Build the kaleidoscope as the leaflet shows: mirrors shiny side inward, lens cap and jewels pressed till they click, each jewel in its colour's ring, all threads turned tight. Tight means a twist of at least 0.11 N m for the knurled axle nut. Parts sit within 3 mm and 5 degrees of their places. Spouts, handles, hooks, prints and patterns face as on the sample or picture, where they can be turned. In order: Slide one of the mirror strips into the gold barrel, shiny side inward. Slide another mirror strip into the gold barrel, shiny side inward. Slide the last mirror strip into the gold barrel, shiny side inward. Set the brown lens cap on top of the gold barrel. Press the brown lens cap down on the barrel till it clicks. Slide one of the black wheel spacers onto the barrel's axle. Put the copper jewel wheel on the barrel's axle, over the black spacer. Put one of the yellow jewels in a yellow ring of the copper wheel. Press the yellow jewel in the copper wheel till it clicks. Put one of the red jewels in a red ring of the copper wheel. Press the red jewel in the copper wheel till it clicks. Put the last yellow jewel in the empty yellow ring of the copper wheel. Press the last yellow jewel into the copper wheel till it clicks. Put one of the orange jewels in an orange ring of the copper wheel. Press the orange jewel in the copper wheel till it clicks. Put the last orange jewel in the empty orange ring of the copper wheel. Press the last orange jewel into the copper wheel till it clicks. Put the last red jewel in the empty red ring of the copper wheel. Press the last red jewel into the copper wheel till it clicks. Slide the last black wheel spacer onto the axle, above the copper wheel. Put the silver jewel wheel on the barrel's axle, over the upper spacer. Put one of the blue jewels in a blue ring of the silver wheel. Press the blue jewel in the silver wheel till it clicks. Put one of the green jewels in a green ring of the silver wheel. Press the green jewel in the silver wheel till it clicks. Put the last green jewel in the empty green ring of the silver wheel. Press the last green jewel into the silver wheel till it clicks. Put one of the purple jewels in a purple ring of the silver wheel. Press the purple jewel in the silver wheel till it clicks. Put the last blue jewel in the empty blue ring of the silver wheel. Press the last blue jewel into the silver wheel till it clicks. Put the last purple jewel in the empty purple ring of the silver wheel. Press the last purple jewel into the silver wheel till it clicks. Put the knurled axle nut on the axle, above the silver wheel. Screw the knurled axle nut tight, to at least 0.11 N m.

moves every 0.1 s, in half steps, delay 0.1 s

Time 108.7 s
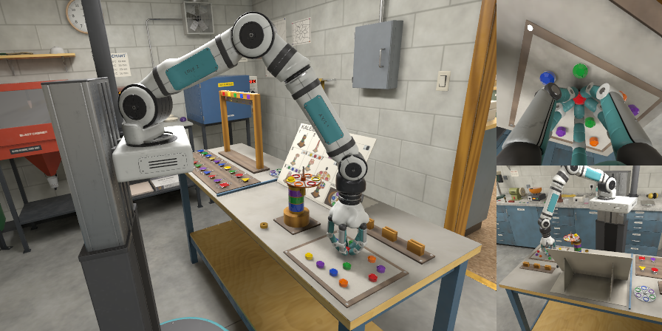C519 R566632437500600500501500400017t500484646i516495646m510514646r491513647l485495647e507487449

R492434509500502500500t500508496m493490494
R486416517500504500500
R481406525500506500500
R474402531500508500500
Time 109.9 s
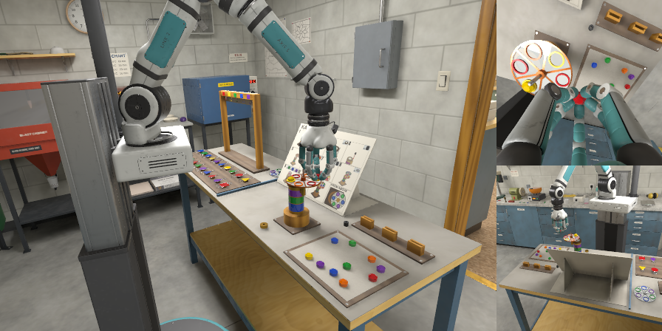C519 R548582462500600500489500401017t500484646i516495646m510514646r491513647l485495646e476450463

R477474526501502502500
R488488510
hold
hold
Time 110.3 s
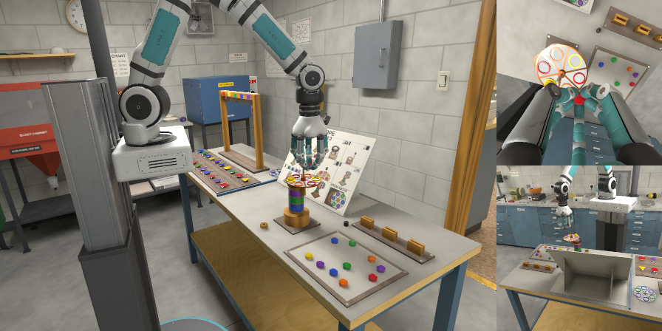C519 R544577467500600500487500401017t500484646i516495646m510514646r491513647l485495646e469446466

hold
hold
R501512504
R504528507
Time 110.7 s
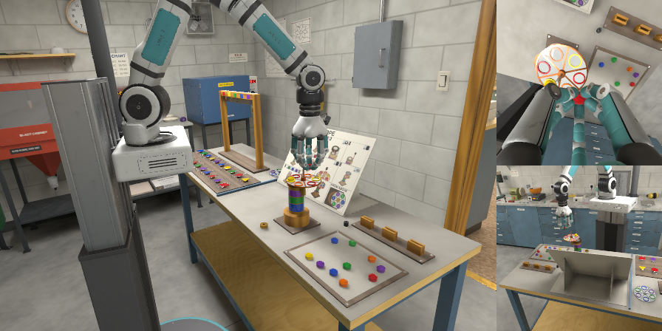C519 R545577467500600500487500401017t500484646i516495646m510514646r491513647l485495646e469446465

R507546508502502499500
R507556508t500506497i492503496m494493495r505492495l509503495
R503546503t500502499i497501499m498497499r502497499l503501499
R500528500t500499500i501500500m501500500r500501500l499500500
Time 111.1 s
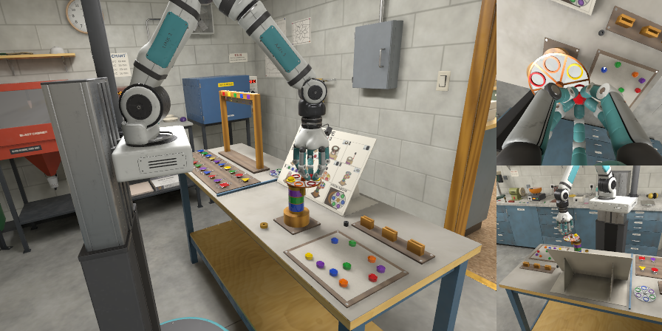C519 R546588469499600500486500401017t500484646i516495646m510514646r490513647l485495647e476450466

R497512499m501500500
Rm500501499r500501499
Rt500499499i501500499m500501499r499501499l499500499
Rt500497500i502499500m501502500r498502500l498499500
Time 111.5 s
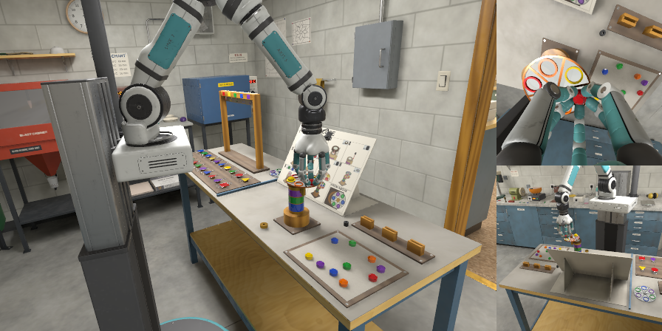C519 R546591469500600501486500401021t500482647i518494647m511515647r490515647l483495647e478452466

Ri502499500l498499500
Rt500499500m501501500l498499500
R497490497
R497482497t500502500i498501500m499498500r501498500l502500500
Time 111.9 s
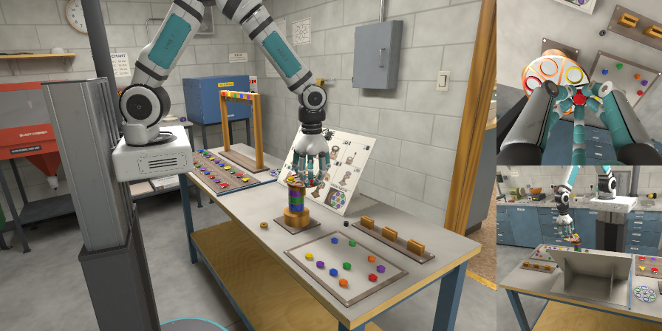C519 R546590469500600501486500401025t500480646i520493647m512517647r488516647l481494647e478452466

R497480499t500504500i495502500m497496500r503496500l505501500
R499482498t500504500r503495500
R499488498t500505500i495502500m497496500r503495500l505502500
R499494498t500504500i495502500m497496500r503496500l505502500
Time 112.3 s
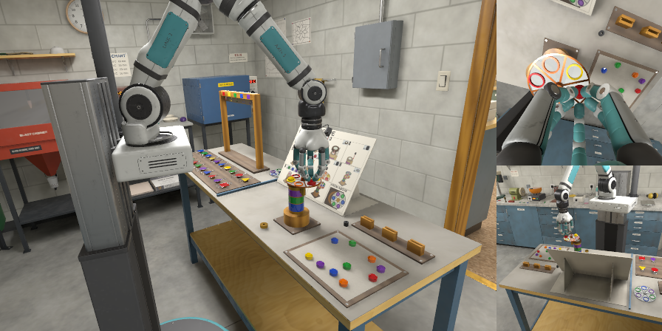C519 R546587469500600501486501401017t500484646i516495647m510513647r491513647l485495647e476450466

Rt500501500i499500499m499499499r501498499l501501499
R497502499t500507496i489503494m493491494r508490493l511504494
R497506499t500501500i498500500m499499500r501499500l501500500
R497512499t500503498i495502497m497496497r503495497l505502497
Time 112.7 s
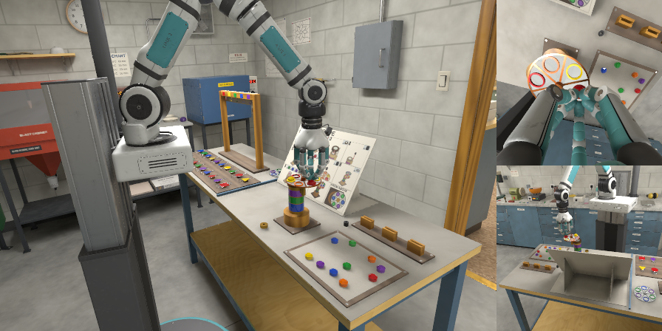C519 R546587469500600501486500401006t500488645i510496645m507509645r494508645l490496645e476450466

R499514498t500501500i498501499m499498499r502497499l502501499
R497516499t500502499i497501498m498497498r503496498l504501498
R497518499l503501499
R497524499t500502499
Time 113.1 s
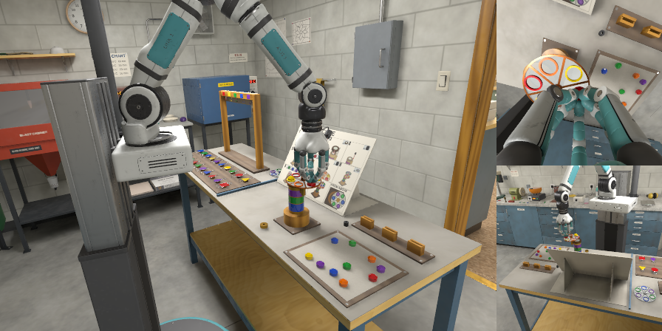C519 R546589469500600501486501401007t500488646i511496645m507509645r494509646l490496646e478451466

R498530501r502497498
R497536499
R497536499t500504498i493503497m496495497r504494496l506503497
hold
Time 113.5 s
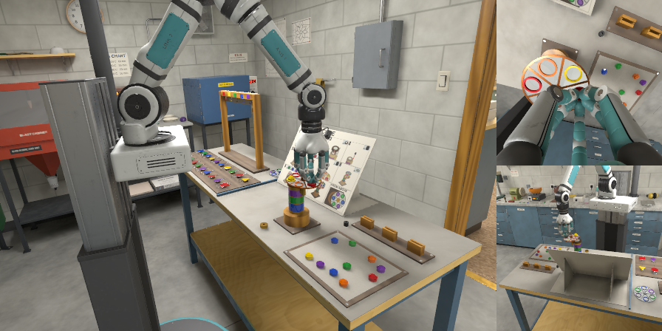C519 R547590469501600501487501401007t500488646i512496645m507509645r494509645l490496645e479452466

R497534499499500503500
hold
Rl506502498
Rr503494497
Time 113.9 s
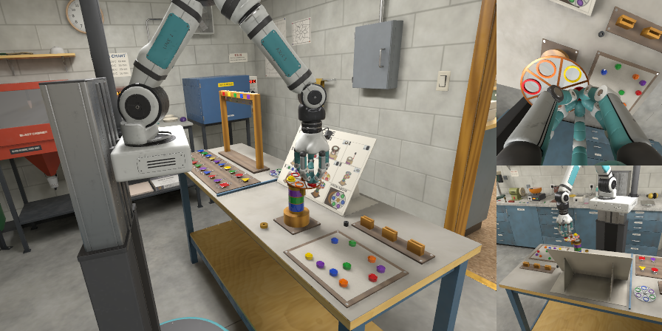C519 R547590469501600500487501401006t500488645i512496645m508509645r495509645l490496645e479452466

Ri493503497
R495532497
R495520497
R495506497
R495478497499502503500
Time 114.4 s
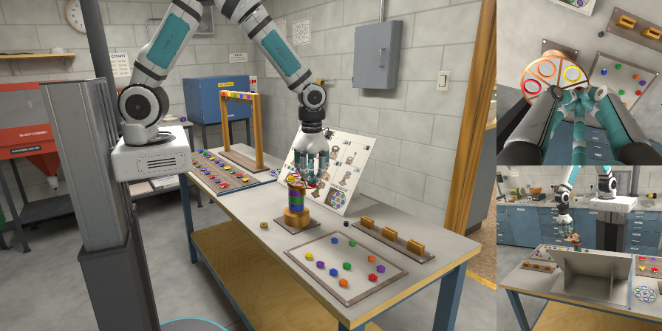C519 R547590469501600501487501401006t500488645i512496645m508508645r494509645l490496645e478452466

R494454495500504500500m496496497
R494450487500510500500t500499499i499501498m499500498r500499498l500500498
R490468474500514500500t500491500i508498500m505507500r495507500l492498500
R487498452500518500500t500487501i514496501m508512501r491512501l486496501
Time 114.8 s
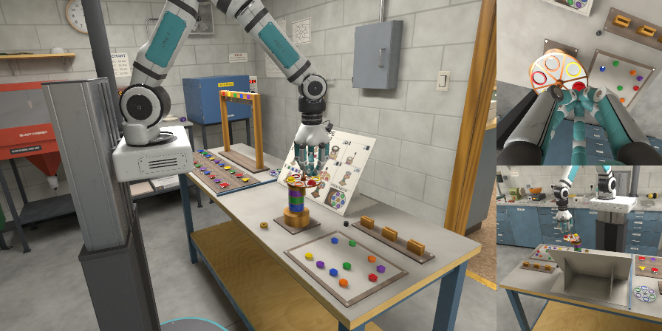C519 R546583468500600500483500401006t500488645i510496645m507509645r494509646l490496645e473449466

R483522434500522500500t500488502i513496502l487496502
R481542422500526500500m505508502
R479554421500528500500r497504501
R481564426500528500500t500499500
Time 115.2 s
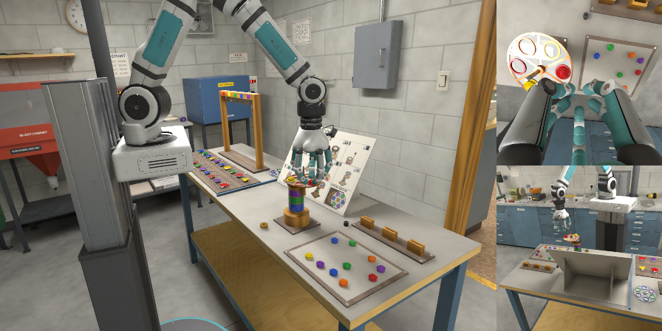C519 R543588453500600501465500406034t500474647i524492647m515520646r486520646l476492647e475450459

R483570434497528499500r499501500
R484578442497528499500
R484582450500526500500
R487580458500524500500
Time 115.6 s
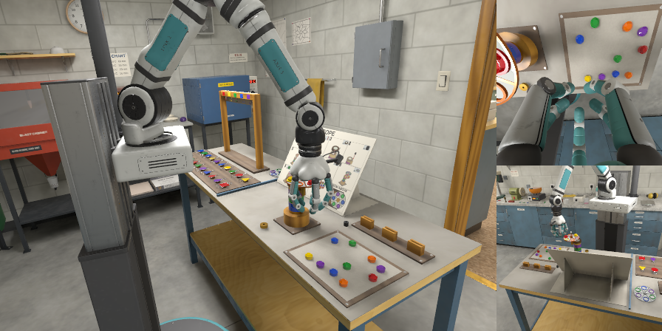C519 R540602441500600500448500415036t500474647i525492647m515521647r485521647l476492647e482456453

R489574466499520498500
R494556481499512498500
R498534492
R497514499
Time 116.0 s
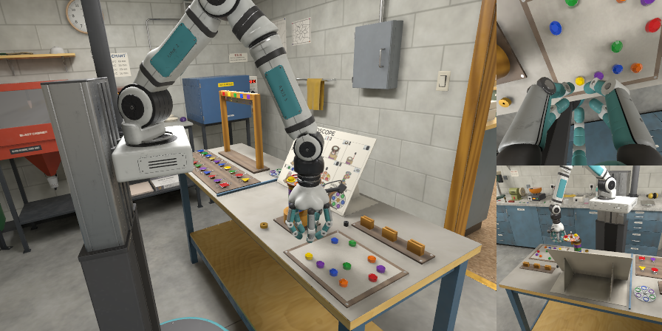C519 R538617434500600501436501423036t500474647i525492647m515521647r485521647l476492647e491465447

R498504501
hold
hold
R498512501500502500500t500502500i499500500m499499500r501499500l501500500
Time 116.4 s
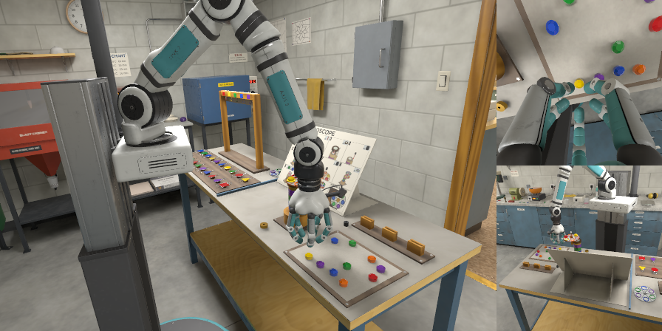C519 R538620434500600500436501423036t500474647i525492647m515521647r485521647l476492647e492467446

R496528501t500503498i496501498m497496498r502496498l505501498
R496548501t500501500i499500500m499499500r501499500l501500500
R498558501500502500500
R500550500i501500501
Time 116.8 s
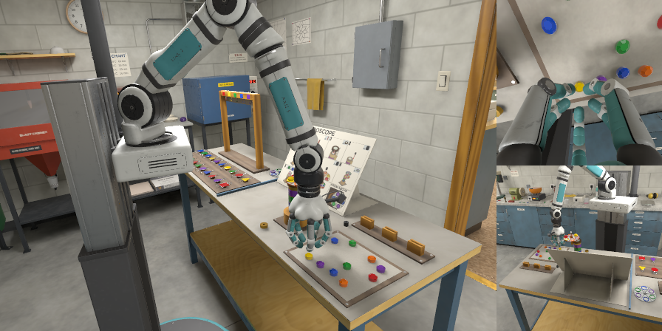C519 R538625434500600500436500424031t500476646i522492646m513519646r486519646l478493646e496471445

R498532501t500501500i499501500m500499500r500499500l501501500
R498514501499498498500t500505500i496502500m497496500r502496500l505502500
Ri495502500r503496500
R497498499500498500500t500505500i495501500m497496500l505502500
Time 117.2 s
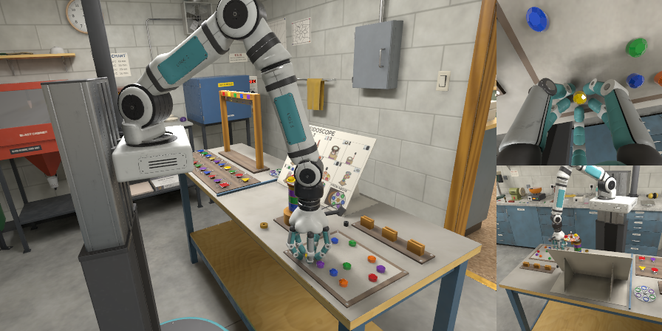C519 R538634434500600500435500424030t500477647i522493647m513519646r486519646l478493647e500477444

Rt500505500i495501500m497496500r503496500l505502500
Rt500505500i495501500m497496500r503496500l505502500
Rt500505500i495502500m497496500r503496500l505502500
Rt500501499i498501499m499498499r501499499l502500499
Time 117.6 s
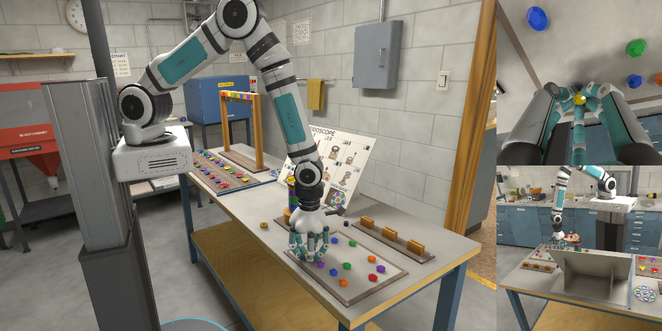C519 R538633434500600500436500423020t500483647i517494647m510515647r489515647l483495647e500477444

Rt500504497i494502496m496494496r503496497l506502496
R498498501t500508495i490503493m493490493r506492494l511503493
R498486501t500510495i487504492m492489492r508490493l514504492
R498468501i488504494r507490494l513504493
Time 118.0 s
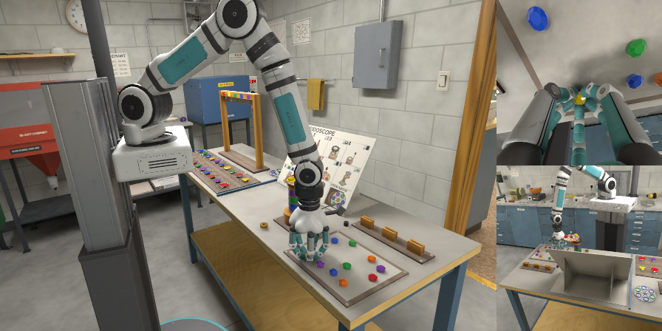C519 R538632434500600500436500423017t500484646i516495646m510514646r490514646l484495647e499476445

R500446506500496500500
R502428514500492500500
R505412523500490500500
R506402532500488500500
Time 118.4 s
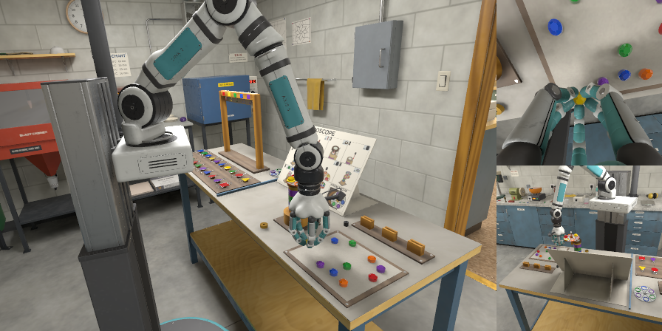C519 R538621436500600500439500421017t500484646i516495646m510514646r490513646l485495646e494469447

R508400539500486500500
R511402547500486500500
R513408555501486502500
R516414562501486502500
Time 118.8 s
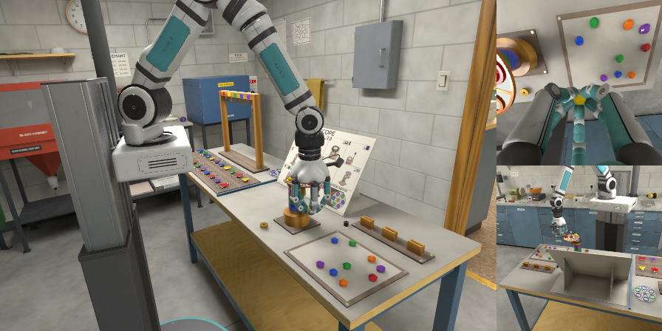C519 R541599445501600500447500415017t500484646i516495646m510514646r490513646l485495647e483456454

R520420569500486500500
R520424576500486500500
R519432580503486501500
R519440580503486501500
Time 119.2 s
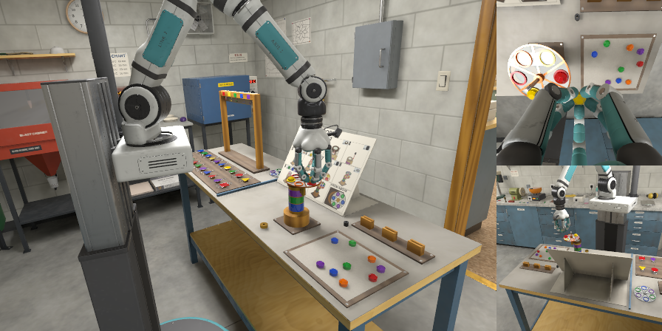C519 R545583461500600499457500410017t500484646i516495646m510514646r490513646l485495646e473449462

R520456569500488500500
R513474555500490500500
R508498533502492499500
R502514514502494499500
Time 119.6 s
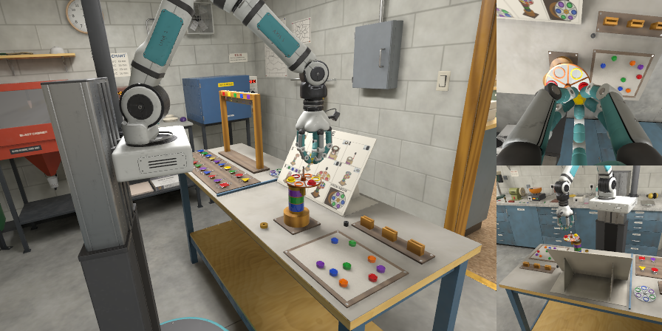C519 R549575475500600499464499407017t500484646i516495646m510514646r490513646l485495646e470447468

R501514502
hold
hold
hold
hold
